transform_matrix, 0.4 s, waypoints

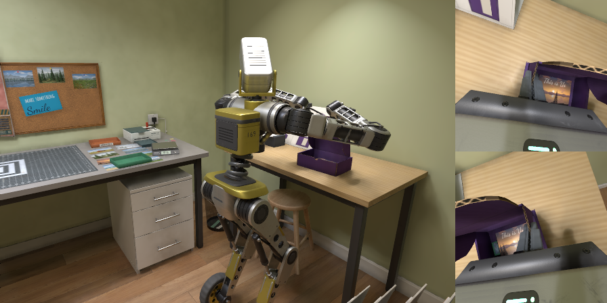R 520 -153 168, 56 -3 -83, -9 -100 -2, 2. L 526 51 169, 56 1 -83, 3 -100 1, 2. Base. Camera -828 -871 531, 61 74 -29, 78 -63 1
right matrix: 0.821 -0.087 0.564 0.520 -0.083 -0.996 -0.032 -0.153 0.564 -0.020 -0.825 0.168; gripper: 0.002
left matrix: 0.825 0.034 0.564 0.526 0.033 -0.999 0.011 0.051 0.564 0.010 -0.826 0.169; gripper: 0.002
base: 0.000 0.000 0.000

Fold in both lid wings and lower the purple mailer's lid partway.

right matrix: 0.633 -0.106 0.767 0.497 -0.100 -0.993 -0.056 -0.152 0.767 -0.041 -0.640 0.147; gripper: 0.000
left matrix: 0.638 0.057 0.768 0.502 0.068 -0.998 0.018 0.052 0.767 0.041 -0.640 0.147; gripper: 0.000
